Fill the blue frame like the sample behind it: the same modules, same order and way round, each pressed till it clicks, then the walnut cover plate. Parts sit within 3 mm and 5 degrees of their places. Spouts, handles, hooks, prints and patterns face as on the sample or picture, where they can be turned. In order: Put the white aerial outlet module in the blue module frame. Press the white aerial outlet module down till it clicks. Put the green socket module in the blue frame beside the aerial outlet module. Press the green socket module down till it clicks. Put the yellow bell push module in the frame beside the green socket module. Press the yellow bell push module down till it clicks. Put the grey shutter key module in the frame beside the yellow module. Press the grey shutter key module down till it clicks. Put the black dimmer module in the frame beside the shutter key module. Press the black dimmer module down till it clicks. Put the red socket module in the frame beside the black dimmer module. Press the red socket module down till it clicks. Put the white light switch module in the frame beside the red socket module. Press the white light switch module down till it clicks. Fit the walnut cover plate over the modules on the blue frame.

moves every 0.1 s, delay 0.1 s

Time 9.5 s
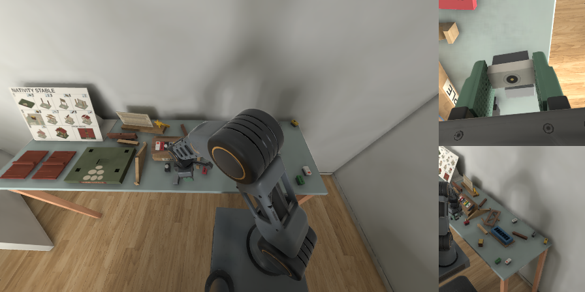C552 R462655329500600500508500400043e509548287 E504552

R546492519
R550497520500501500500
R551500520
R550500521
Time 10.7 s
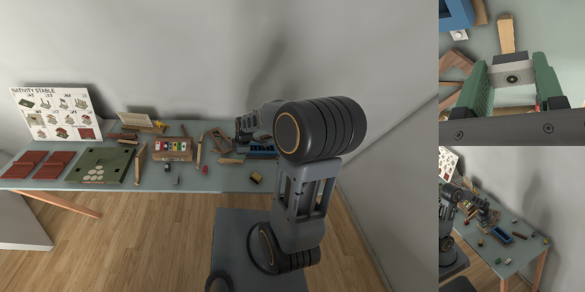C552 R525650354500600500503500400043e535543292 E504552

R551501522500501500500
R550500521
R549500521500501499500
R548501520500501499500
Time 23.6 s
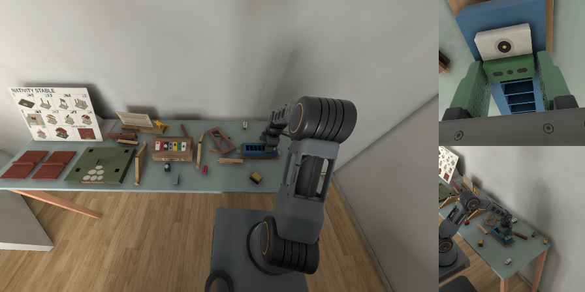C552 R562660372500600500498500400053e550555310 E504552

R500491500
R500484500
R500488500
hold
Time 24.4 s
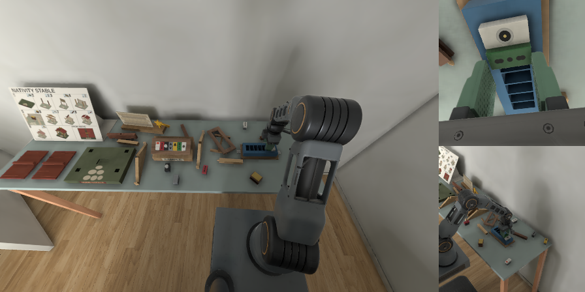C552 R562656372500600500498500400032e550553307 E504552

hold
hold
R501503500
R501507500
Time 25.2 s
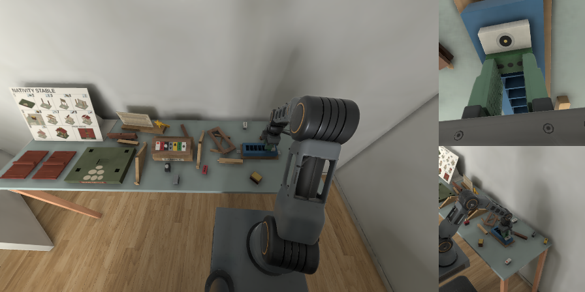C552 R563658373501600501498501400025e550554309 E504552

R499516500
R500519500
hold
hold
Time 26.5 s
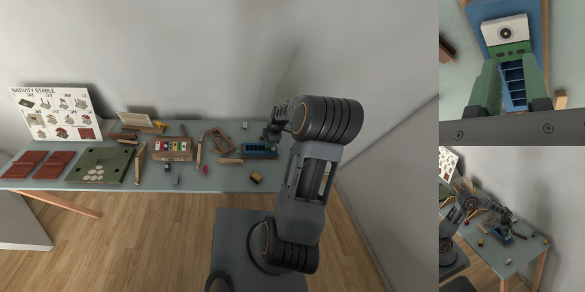C552 R563653372500600500498500400033e549552306 E504552

hold
hold
hold
hold
R500498500
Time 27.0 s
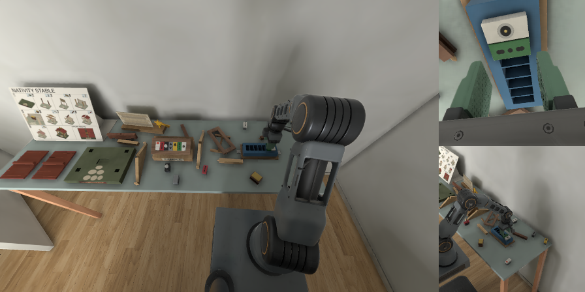C552 R563653372500600500498500400050e549552306 E504552

R500492500e500492500
R500485500e500483500
R500478500e500478500
R500474500e500477498
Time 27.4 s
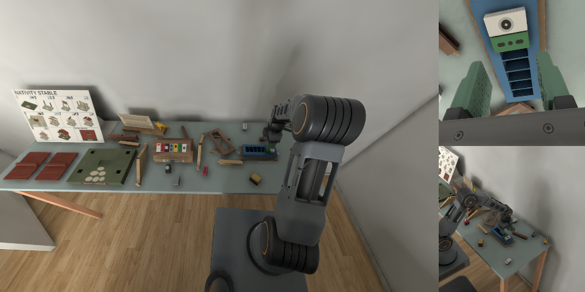C552 R563652372500600500498500400050e549553306 E504552

R500475500e500477498
R500479500e500479499
R500481500e500480500
R500480500e500480500
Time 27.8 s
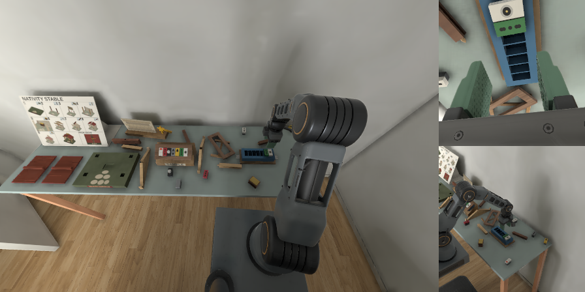C552 R562651372500600500498500400050e549552305 E504552

R500480500e500479500
R500484500e500481502
R500492500e501487503
hold
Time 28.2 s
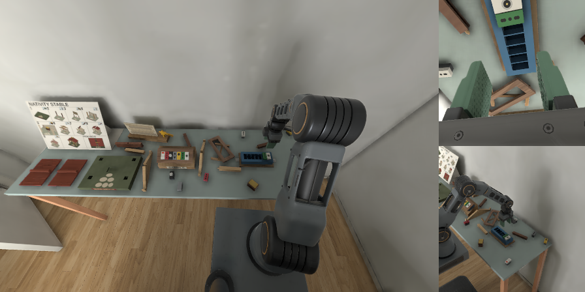C552 R562652372500600500498500400050e549553306 E504552

hold
hold
hold
hold
B502500496
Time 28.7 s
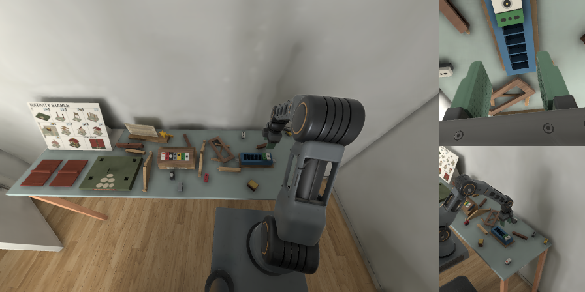C552 R562653372500600500498500400050e549552306 E504552

B506500485
B511500469
B516499454
R501500500 B520499443
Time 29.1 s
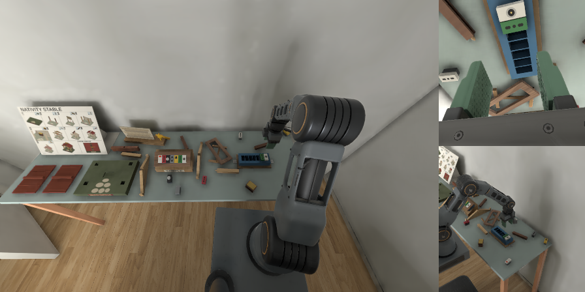C552 R563653372500600500498500400050e551552307 E504552

R502500500 B523499436
B525498431
B526498428
B526498431
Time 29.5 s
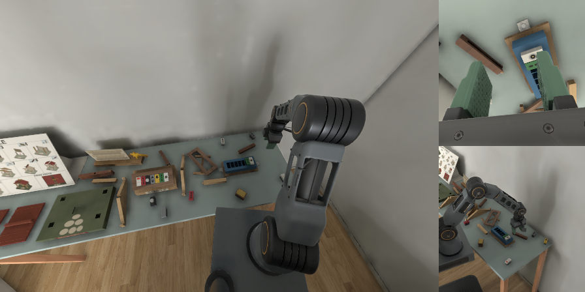C552 R563653372500600500498500400050e550552306 E504552

B524498436
B521499443
B517499455
B513499466
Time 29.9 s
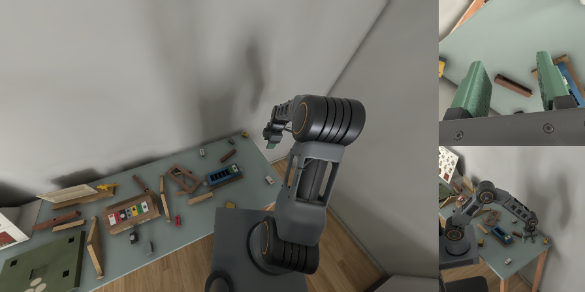C552 R563653372500600500498500400050e549552306 E504552

R499500500 B508500480
hold
R498500500
hold
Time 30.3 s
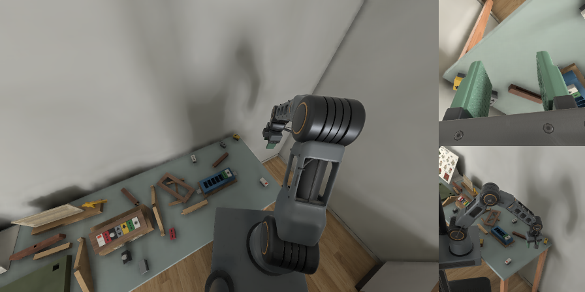C552 R563653372500600500498500400050e549552306 E504552

R500500500
hold
hold
hold
E501500
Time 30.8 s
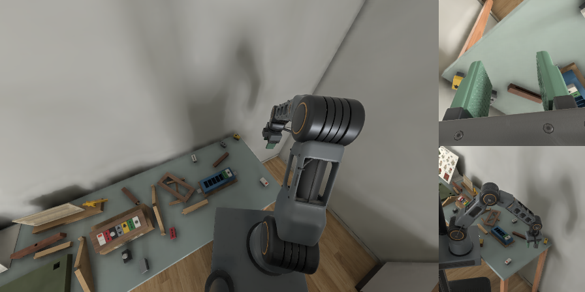C552 R562653372500600500498500400050e549552306 E504552

E514506
E539516
E563527
E573531
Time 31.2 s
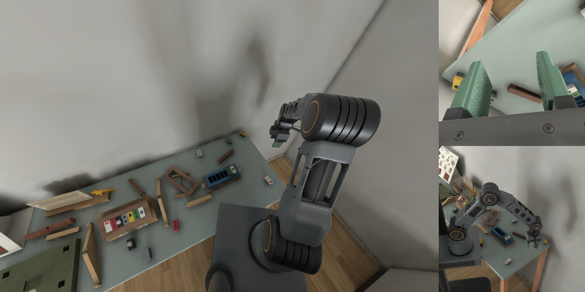C555 R575652366500600500489500401050e556551302 E509555

E560525
hold
hold
hold
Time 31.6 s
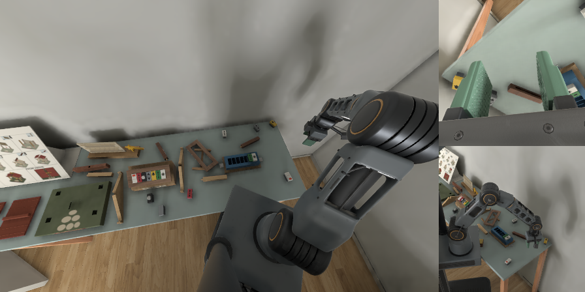C560 R605651345500600500465500406050e571550287 E523560

hold
hold
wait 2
R499492502
R497486507
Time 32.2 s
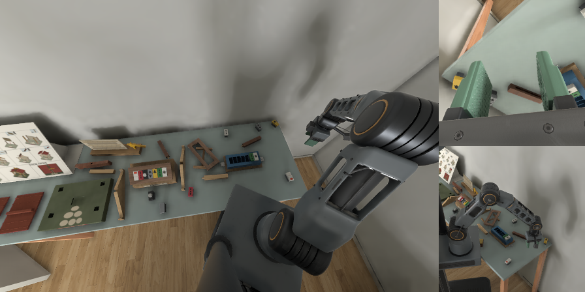C561 R606650344500600500465500407050e571550286 E524561

R493494519
R488507531500499500500
R486517537500492500500
R486521536500485500500
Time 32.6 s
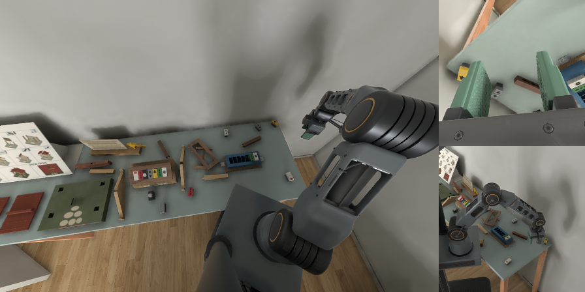C561 R602650354500600500467500406050e570552290 E524561

R486523535500482500500
R486524536501482500500
R486523536501482500500
R486523535501481500500
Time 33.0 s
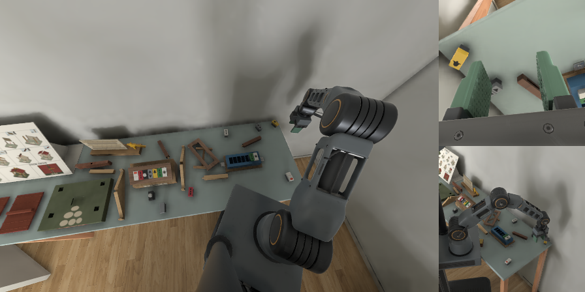C561 R596660370500600500492500400050e570563302 E524561

R487524536500481500500
R487523535500482500500
R487522533501482501500
R488522530501481501500
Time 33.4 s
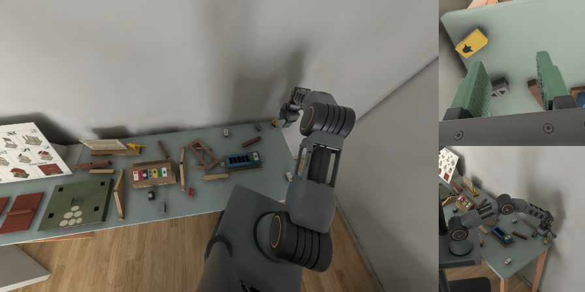C561 R589670386500600499521499402050e568579313 E524561

R491520525501481500500
R493518519501482500500
R496514512500482500500
R498511507500483500500
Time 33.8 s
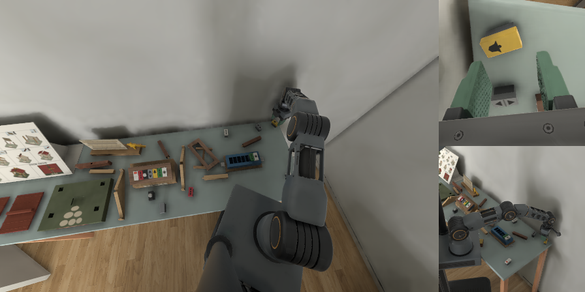C561 R586678396500600500547500412050e566595319 E524561

R499506503501490500500
hold
R500500499500500500500
hold
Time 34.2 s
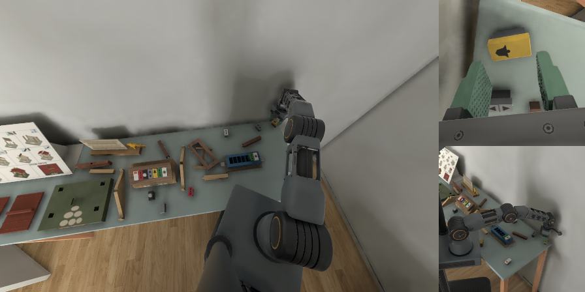C561 R585680397500600500558500419050e566600320 E524561

R501501500
R501507501
R501513501
R501517501
R500516500
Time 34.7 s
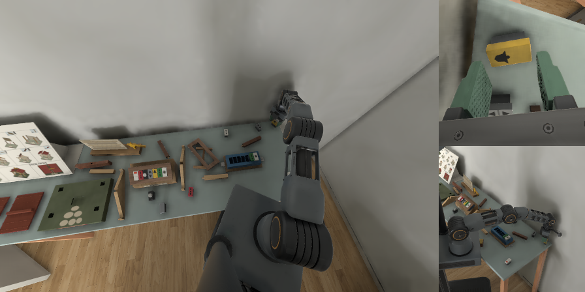C561 R585683397500600500558500419050e566603321 E524561

R500510500
hold
hold
R500500499500500500460
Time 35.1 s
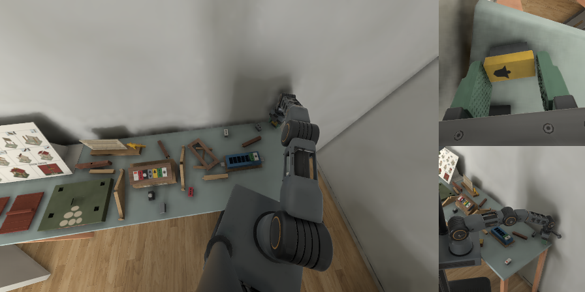C561 R586688397500600500558500419050e566607321 E524561

R500500500500500500460
R500500500500500500460
hold
R500500500500500500460
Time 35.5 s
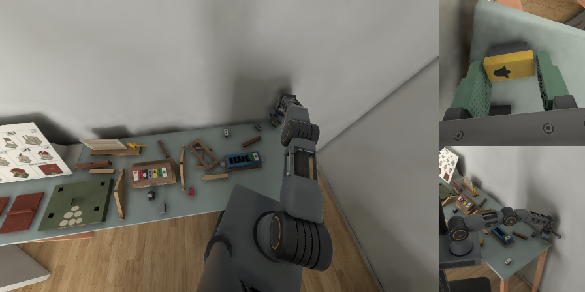C561 R586688397500600500558500419046e566607321 E524561

R500500500500500500490
R500498500500500500490
R500491500500500500490
R500483499
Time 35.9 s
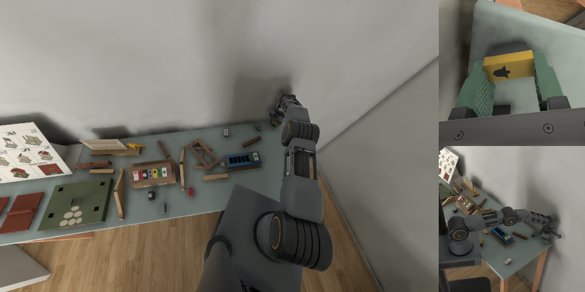C561 R585687397500600500558500419043e566606321 E524561

R497473495
R491467490
R481470479
R473478467500502500500
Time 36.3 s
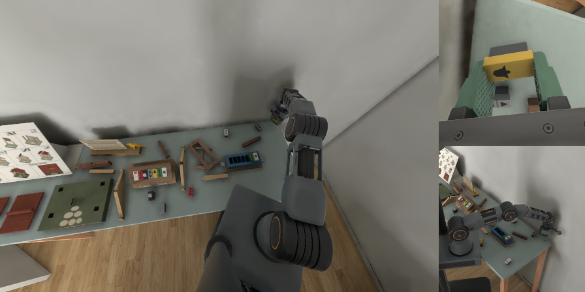C561 R583675394500600500558500419043e564588318 E524561

R468486460500504500500
R466492458499506500500
R465495458499508501500
R466496459499509501500
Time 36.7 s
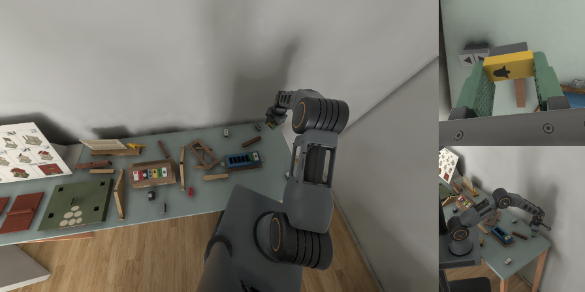C561 R568670377500600501552500415043e556567309 E524561

R467496458499511500500
R466497458499512500500
R466498459500513500500
R466499459500513500500
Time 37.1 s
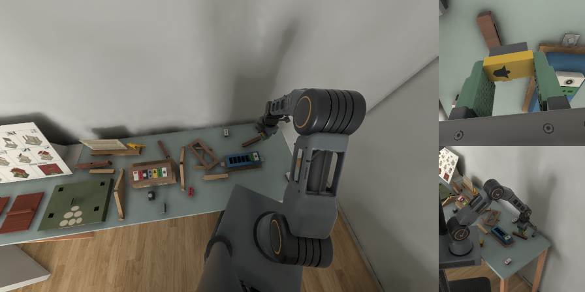C561 R553668359500600500537500407043e549555300 E524561

R466499459499512500500
R467501460499510500500
R472504466500508500500
R478507473500506500500
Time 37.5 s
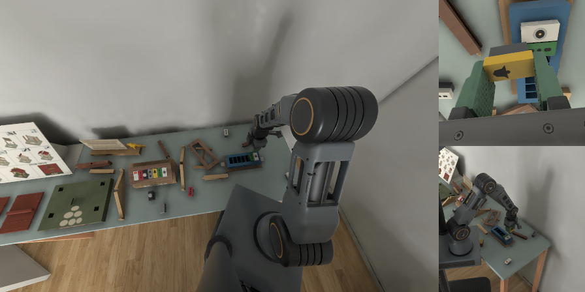C561 R540668343500600500522500402043e544550293 E524561

R486511483499504501500
R493512491499503501500
R498508497
hold
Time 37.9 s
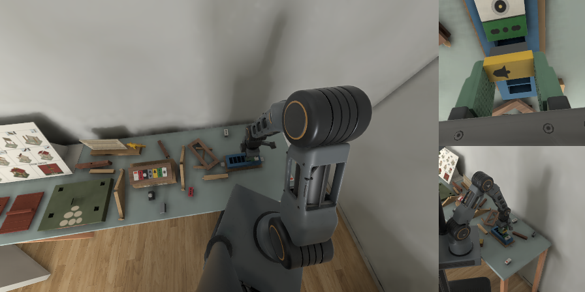C561 R533673334500600500515500401043e540550293 E524561

hold
R500507501
R499514502
R499514502
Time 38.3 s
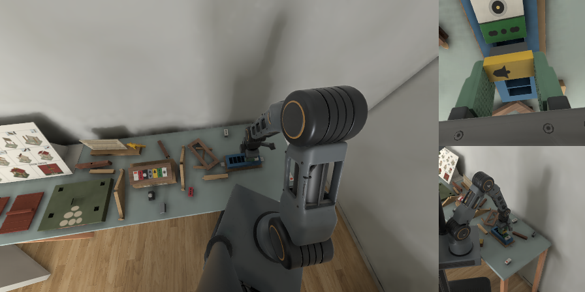C561 R533675334500600500515500401043e539551294 E524561

R500510500
R500508500
R500508500
R501508500
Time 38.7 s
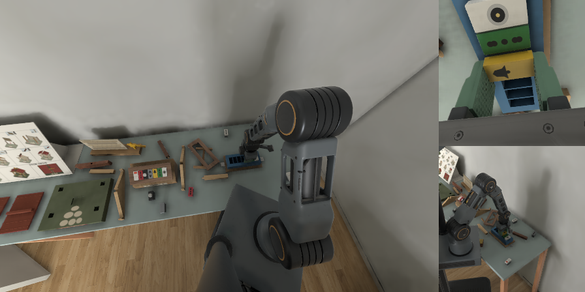C561 R533680335499600500515500401043e539554298 E524561

R501510500
hold
hold
hold
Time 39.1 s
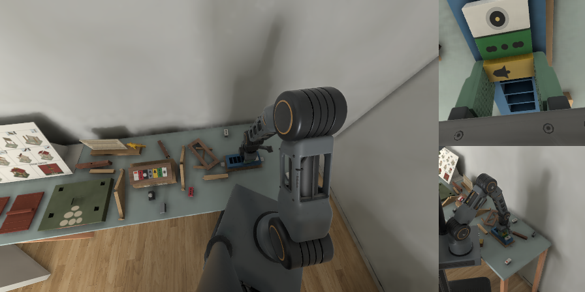C561 R533682335500600500515500401043e539555299 E524561

R500502500
R500500500500500500510
R500500500500500500507
hold
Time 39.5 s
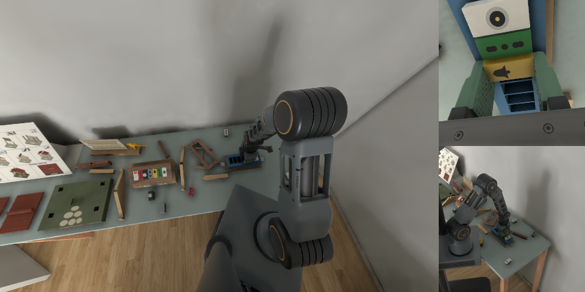C561 R533681335500600500515500401043e539555299 E524561

hold
R500498500
R500491500
R500484500
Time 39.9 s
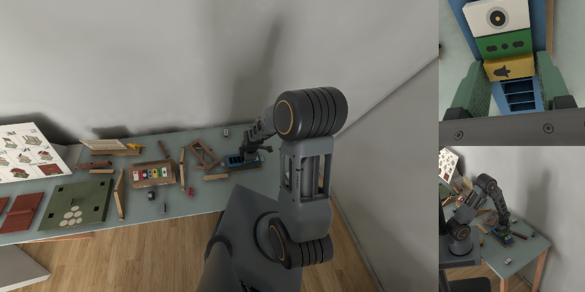C561 R533681335500600500515500401050e539555299 E524561

R500488500
hold
hold
R501500500500500500475
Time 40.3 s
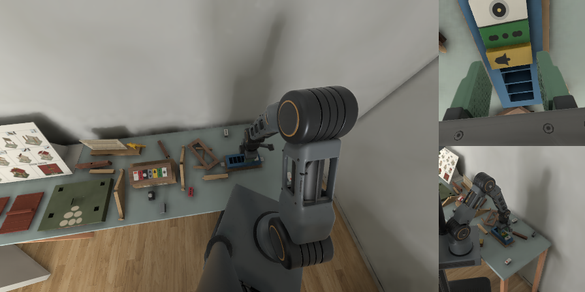C561 R533677335500600500515500401050e539552296 E524561

hold
R500500500
hold
hold
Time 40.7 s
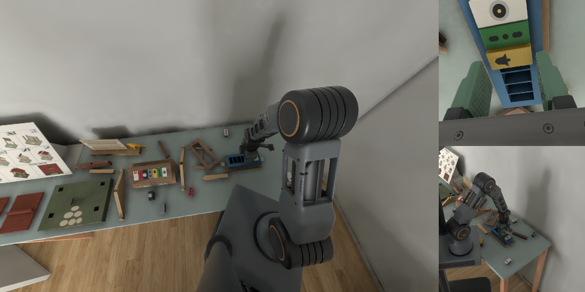C561 R533677335500600500515500401040e539552296 E524561

hold
hold
hold
R500501500
R500504500
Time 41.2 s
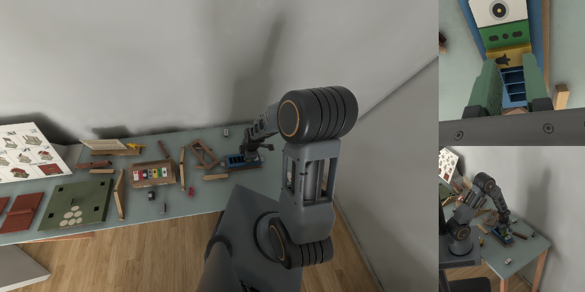C561 R533677335500600500515500401025e539552296 E524561

R500506500
R500507500
R500508500
R500510500
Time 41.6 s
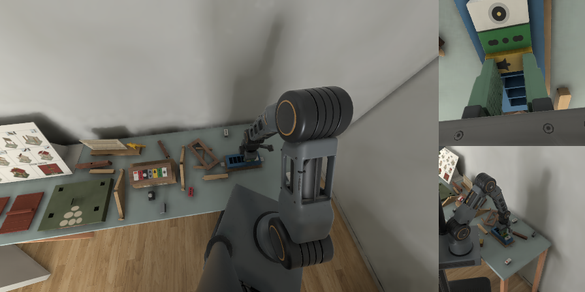C561 R533679335500600500515500401025e539554297 E524561

R500513500
R500516500
R500518500
R500517500
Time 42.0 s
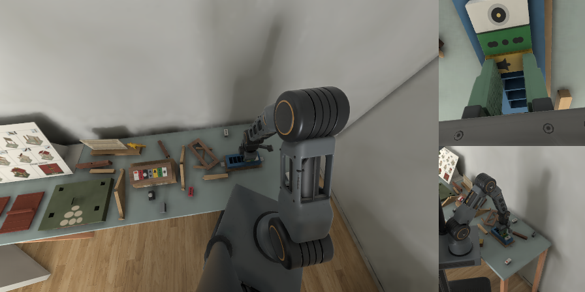C560 R533680336500600500515500401025e538555299 E524561

R500515500
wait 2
R500506500
R501497501499500500525
R503486505
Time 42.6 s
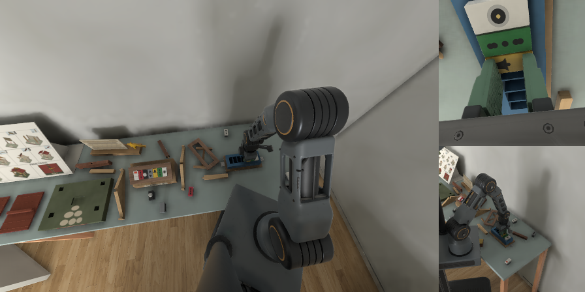C561 R533680335500600500515500401025e539554298 E524561

R506477513
R512483528500499501500
R518494541500498501500
R521501548500496500500
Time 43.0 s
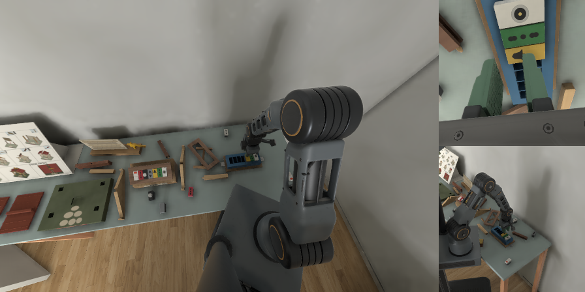C561 R536673342500600500515500401025e541552296 E524561

R522503549500493500500
R522504550500490500500
R522505550500489500500
R522505549501489500500
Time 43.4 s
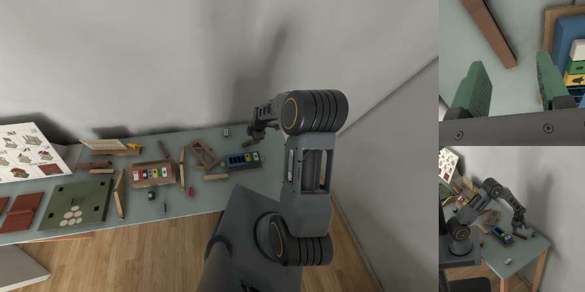C561 R546674363500600499525500403050e546562306 E524561

R521506547501489500500
R519507541501490500500
R515508533500492500500
R510509523500494500500
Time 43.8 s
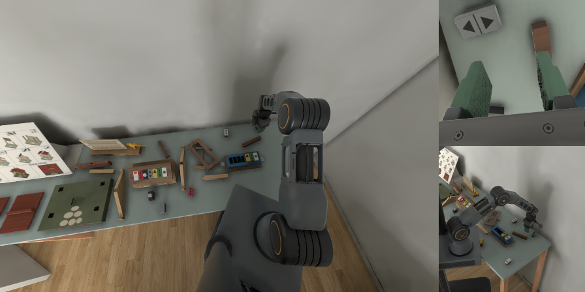C561 R556677385500600500542500409050e552580317 E524561

R505511513501496500500
R502507505
hold
hold
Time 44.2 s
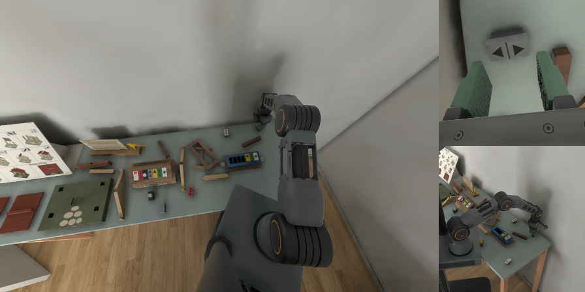C561 R558680390499600500546500411050e552585319 E524561

hold
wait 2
R500507501
R500515502500499500500
R500518502
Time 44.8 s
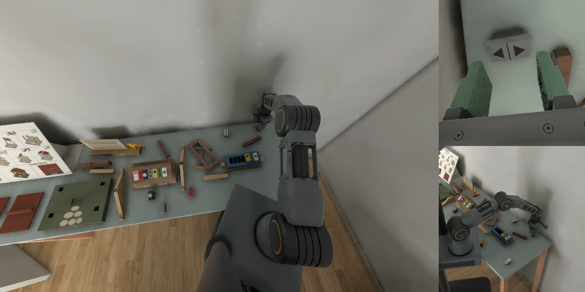C561 R558681390500600500546500411050e552586319 E524561

R499516501
R499510500
hold
hold
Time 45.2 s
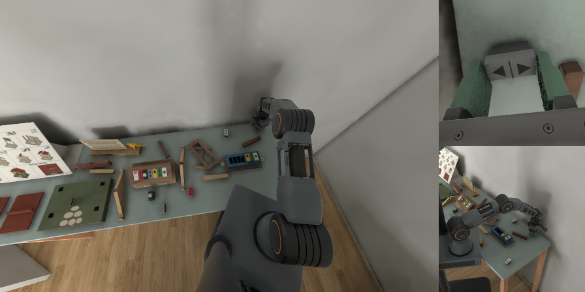C561 R558688390500600500547500412050e552591321 E524561

R501500499500500500460
R501500499500500500460
R500500500500500500460
hold
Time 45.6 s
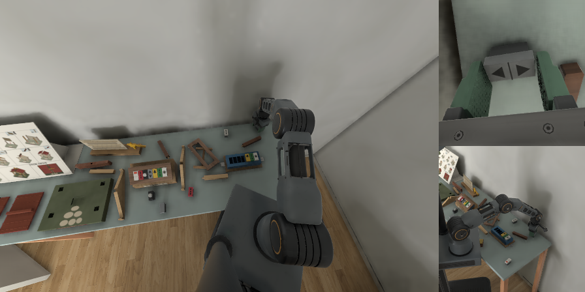C561 R558688390500600500547500412049e552591321 E524561

hold
R500500500500500500490
R500499500500500500490
R500492500500500500490
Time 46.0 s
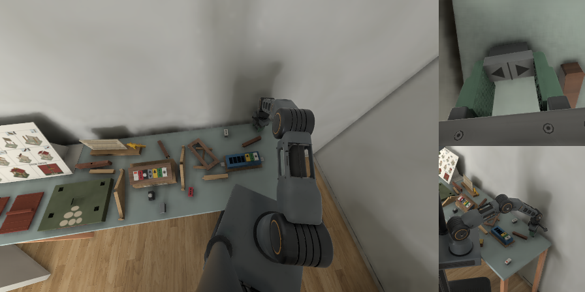C561 R558688390500600500547500412043e552591321 E524561

R500484499
R498475496
R495468491
R489469479500501500500
